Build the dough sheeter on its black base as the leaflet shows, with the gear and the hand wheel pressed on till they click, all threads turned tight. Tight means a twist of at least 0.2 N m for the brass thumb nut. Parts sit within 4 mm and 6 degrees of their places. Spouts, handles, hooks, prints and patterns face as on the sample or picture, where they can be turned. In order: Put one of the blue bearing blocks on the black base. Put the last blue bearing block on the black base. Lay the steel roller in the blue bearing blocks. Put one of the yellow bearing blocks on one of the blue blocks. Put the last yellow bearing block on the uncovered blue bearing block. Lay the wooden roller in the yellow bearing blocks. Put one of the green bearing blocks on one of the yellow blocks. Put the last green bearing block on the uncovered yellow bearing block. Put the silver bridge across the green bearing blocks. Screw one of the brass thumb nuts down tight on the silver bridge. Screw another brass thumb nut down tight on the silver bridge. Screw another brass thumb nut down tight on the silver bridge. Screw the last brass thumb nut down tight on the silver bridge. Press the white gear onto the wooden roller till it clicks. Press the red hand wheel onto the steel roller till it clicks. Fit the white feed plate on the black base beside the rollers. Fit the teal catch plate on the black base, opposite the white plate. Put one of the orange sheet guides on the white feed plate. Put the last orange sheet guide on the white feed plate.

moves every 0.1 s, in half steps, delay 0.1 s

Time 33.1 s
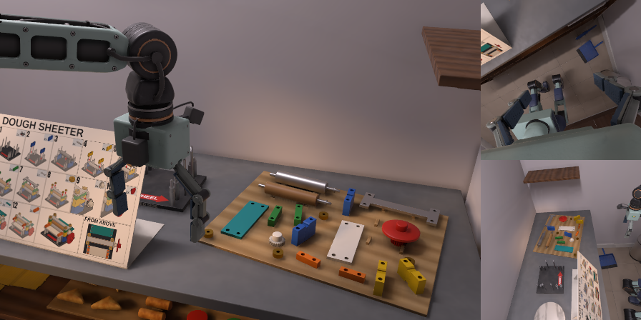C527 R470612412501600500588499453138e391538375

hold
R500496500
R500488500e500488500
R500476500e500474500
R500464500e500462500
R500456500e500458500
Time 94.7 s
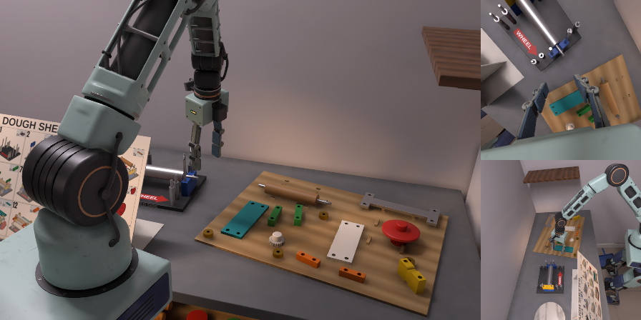C527 R485638532498598519564487576065e481518449

R587514439500518503500
R589514440499516504500
R590514439499514504496
R590514439499514501500
R589514440499514501500
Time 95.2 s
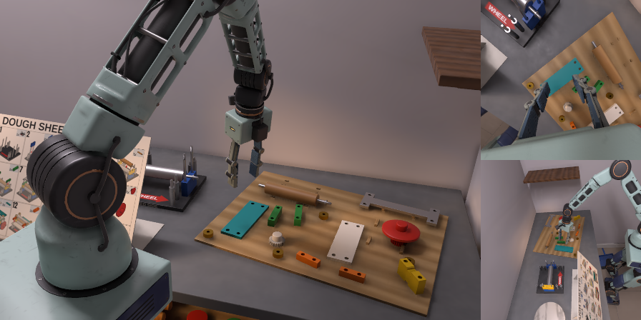C527 R509642515497598520576489564055e492517438

R587516442499512501500
R591516440499512501497
R587514442499510501500
R587514442499510501500
R590514442500512500500
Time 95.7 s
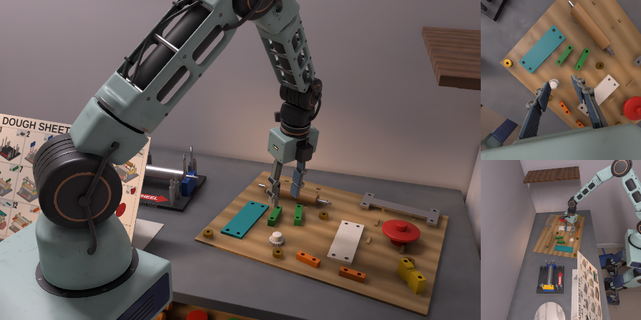C527 R533646499497598520583491555053e502521428

R587514442499512501496
R590510439499512501500
R589510440501512501500
R589508440501512501500
R587506442500512503496
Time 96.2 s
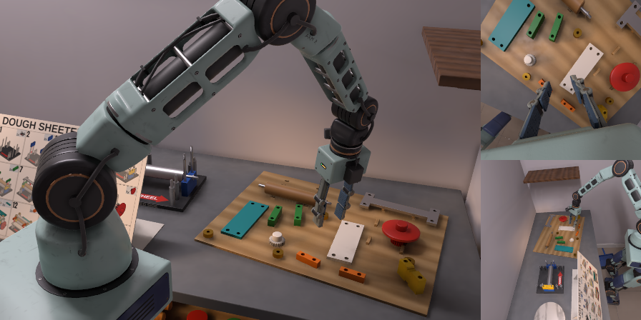C527 R560650480498598520590493544049e515529417

R589504440500512503500
R591502437502512504500
R589498440504512504500
R587496442504514504496
R587494442503514506500
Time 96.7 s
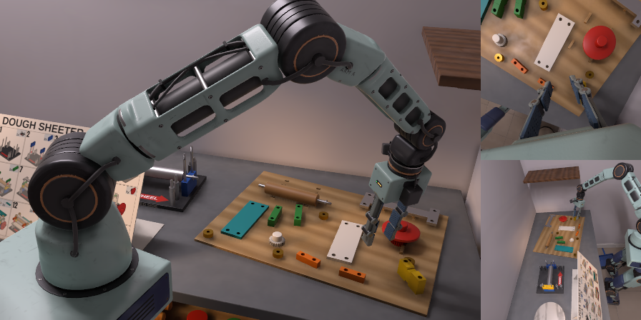C527 R582650466496598522594496535045e522538410

R579500445503514506500
R554518463504510504500
R530534479
R514534494500502500500
R504522498
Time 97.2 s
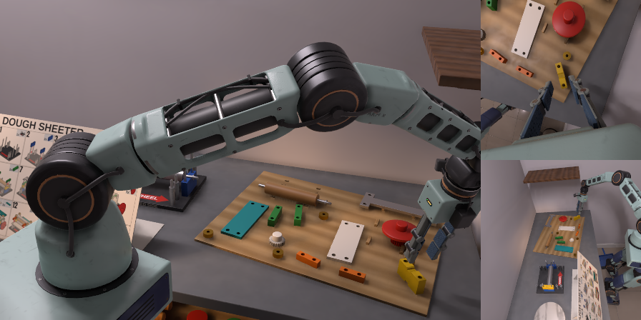C527 R599653454493596525597500525041e530552405

R500510500
hold
hold
hold
hold
R499518501
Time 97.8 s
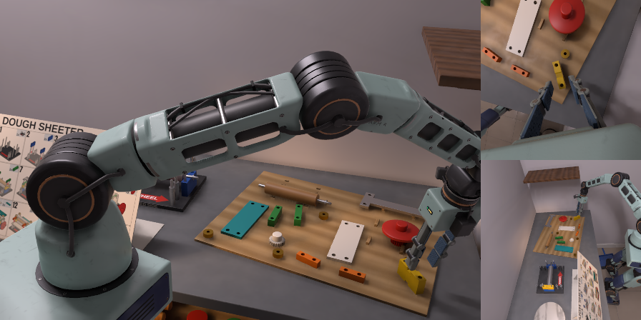C527 R600656454493597525597500525041e530554405

R497534500500498500500
R497544500
R500540500
R500532500
R501518499
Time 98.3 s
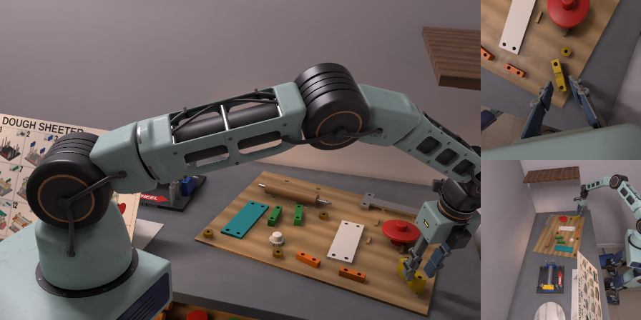C527 R599664454493597525597500526041e532559406

R499508499
hold
hold
R503498500500500500460
hold
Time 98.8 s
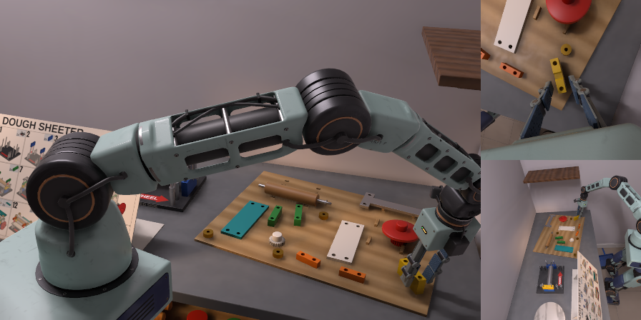C527 R599667454493597525597500526041e532560406

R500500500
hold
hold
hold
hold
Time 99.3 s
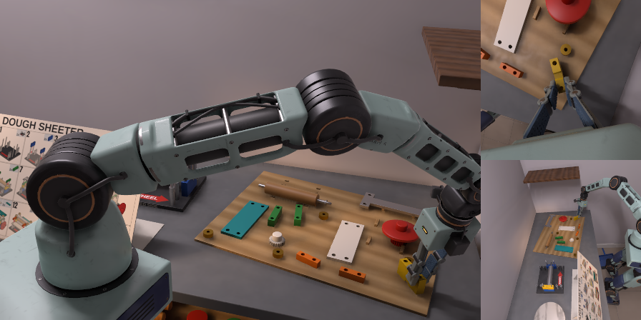C527 R600667454493597525597500526017e532560406

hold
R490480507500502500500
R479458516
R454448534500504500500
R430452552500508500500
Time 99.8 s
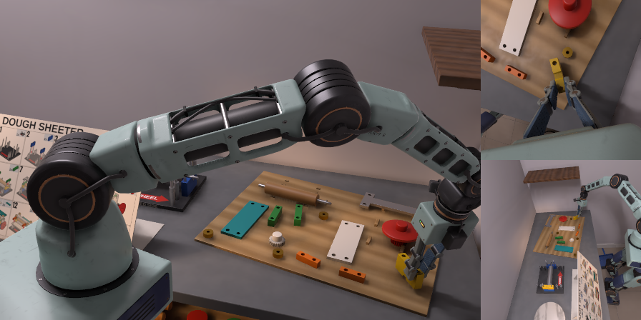C527 R598663455494597525597500525017e531556406

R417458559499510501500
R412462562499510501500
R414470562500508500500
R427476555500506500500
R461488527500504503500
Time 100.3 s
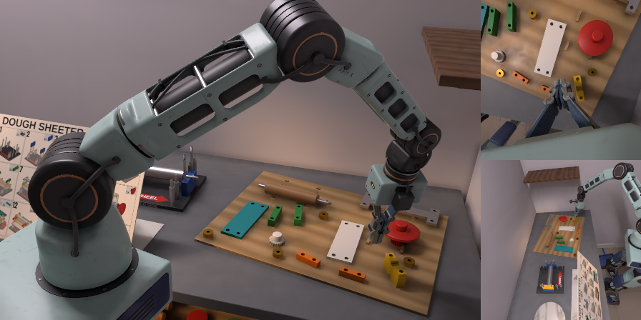C527 R576652471497597525599499516000e520535412

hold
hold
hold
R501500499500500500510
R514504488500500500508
